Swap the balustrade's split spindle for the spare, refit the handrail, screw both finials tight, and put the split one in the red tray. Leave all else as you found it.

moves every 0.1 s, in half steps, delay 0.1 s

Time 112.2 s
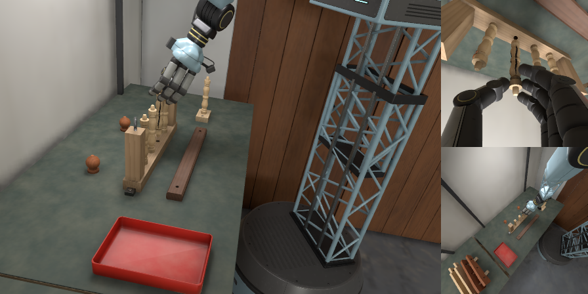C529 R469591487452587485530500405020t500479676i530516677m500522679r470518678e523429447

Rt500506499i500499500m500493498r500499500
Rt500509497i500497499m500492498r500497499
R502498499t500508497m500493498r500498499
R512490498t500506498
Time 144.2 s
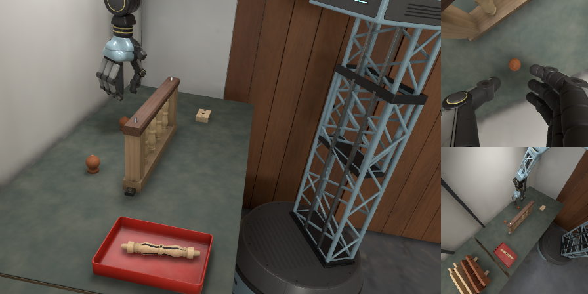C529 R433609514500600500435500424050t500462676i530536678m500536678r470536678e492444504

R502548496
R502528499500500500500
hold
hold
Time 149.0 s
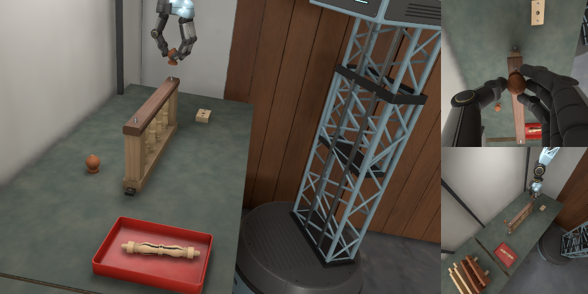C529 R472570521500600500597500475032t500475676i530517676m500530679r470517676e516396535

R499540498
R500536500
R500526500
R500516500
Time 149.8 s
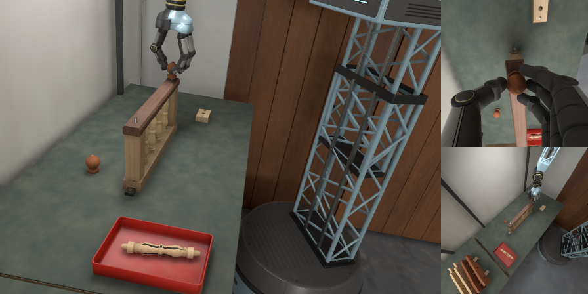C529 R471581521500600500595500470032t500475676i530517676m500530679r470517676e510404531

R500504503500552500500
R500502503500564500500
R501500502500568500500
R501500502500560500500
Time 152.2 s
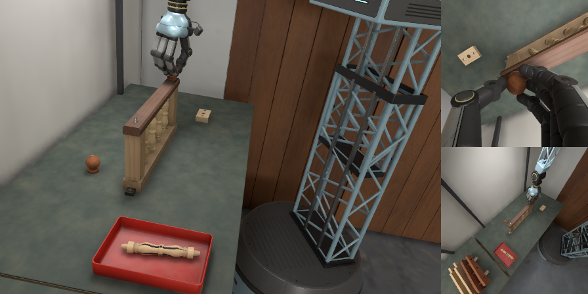C529 R473583521500600500424500435032t500475676i530517676m500530678r470516676e509405508

R503502497500602500500m500484495
R502502499500600500500t500510497i500499500m500483495
R500502497500600500500t500511497r500499500e504516436
R500502497500600500500
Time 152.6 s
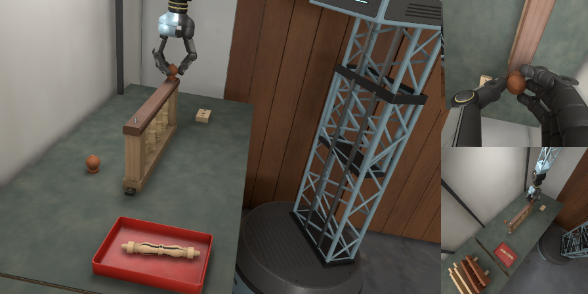C529 R473583520500600499400500506031t500475676i530517676m500530678r470517676e510407496

R500502497500598500500
R500502497500596500500t500510497m500485496
R499502498500594500500
R497502500500592500500t500508498i500501501m500486497r500501501e505526441
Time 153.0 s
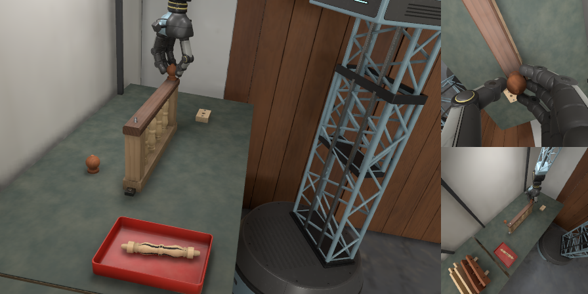C529 R473583520500600500431500572031t500475676i530516676m500530678r470516676e512411484

R498502501500590500500
R498502501500588500500
R500502503500588500500t500507498i500501500m500487497r500501500
R500502503500588500500e507524458
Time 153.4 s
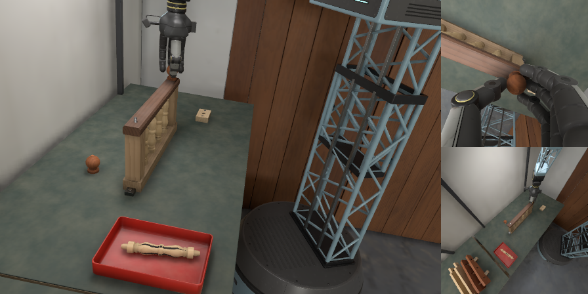C529 R472583520500600500493500600032t500475676i530518677m500530679r470517677e513416474

R500502503500586500500t500506498i500501500m500489497r500502500
R501502504500586500500i500501500
R501502504500584500500t500507498m500487497r500501500e504522468
R503500503500584500500t500509497r500499500
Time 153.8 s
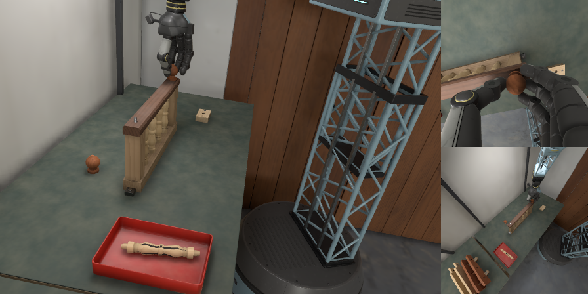C529 R472583520500600500556500583032t500473677i530519677m500529678r470519677e514421466

R504502502500584500500t500512496i500498499m500486496r500498499
R503502503500570500500t500513496e503518479
R504500502500536500500
R504500502500510500500r500499500
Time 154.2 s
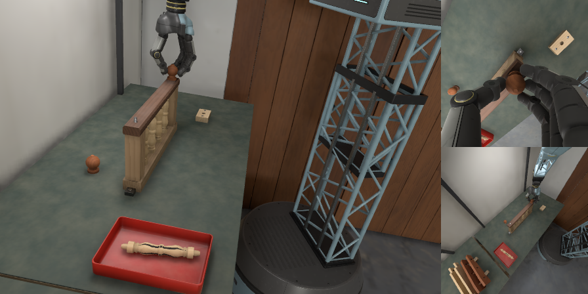C529 R472583520500600500589501545031t500473677i530518676m500528678r470517676e515423462

hold
hold
Rt500508498m500492498
R504502502502494499500t500501500m500498500
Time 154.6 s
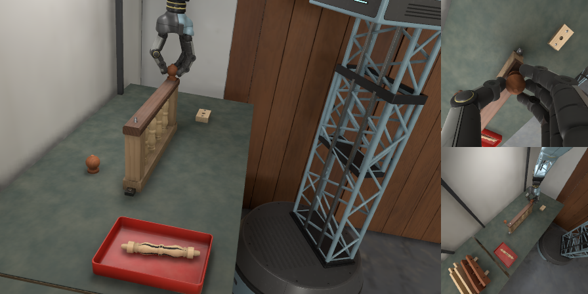C529 R472583520499600500592501540032t500473677i530517676m500528678r470516676e515424462

R504502502502488499500t500499500i500501500m500501500r500501500
R504500502500480500500r500502500
R503502500500470500500t500500499i500502500m500501500
R501502502500458500500t500500499i500502500m500502500r500502500
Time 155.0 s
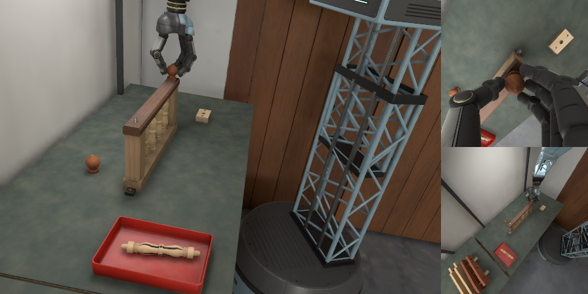C529 R472583521499600500585501552036t500470677i530518676m500530679r470518676e515423463

R503500500500440500500t500497499i500505500m500504500r500505500e497490513
R503498500502424499500t500494499i500511501m500507500r500511501
R500500500502416499500t500492499i500512501r500513501
R498500501499414498500t500495499i500510501r500510501
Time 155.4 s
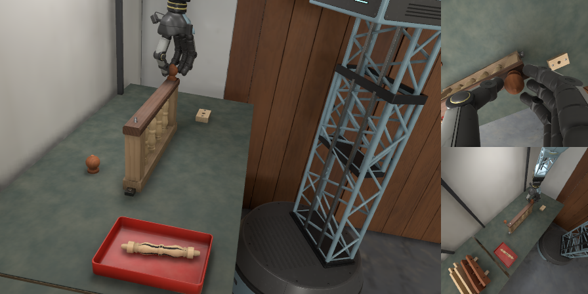C529 R472583520499600500547500588047t500465676i530527677m500536679r470527677e514420467

R500500503499414498500t500498500i500506501m500500499r500506501
R500498500500414500500t500501500m500498499e494480534
R502500499500414500500m500497500
R500500500500412500500m500498500
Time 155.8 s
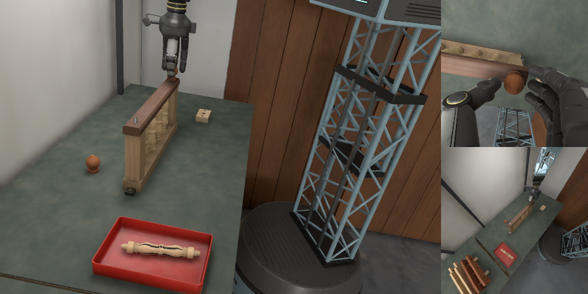C529 R472583520500600500483500599048t500464676i530533678m500535678r470533678e512415476

R498500501500412500500
R500500500500410500500e496482539
R502498499500406500500
R502500499502404499500
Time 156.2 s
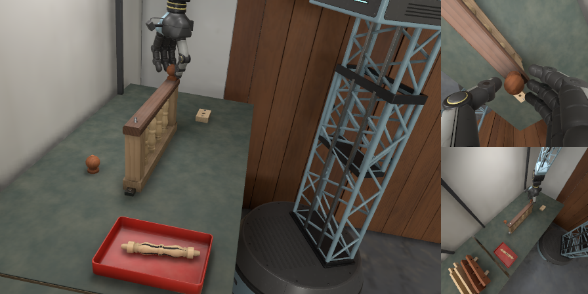C529 R472583520500600500424500564046t500464676i530533678m500534678r470533678e511411486

R500500503502402499500
R498500501500398500500
R500498500500396500500
R500500500500394500500
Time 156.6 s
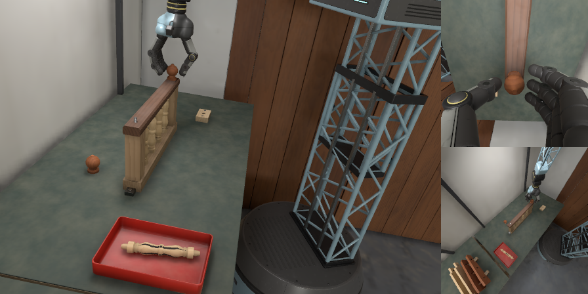C529 R472583520500600500400499502046t500464676i530533678m500534678r470533678e510408495

R500500500499394498500e496490548
R500500500502392499500
R500500500502392499500
R502500499500392500500
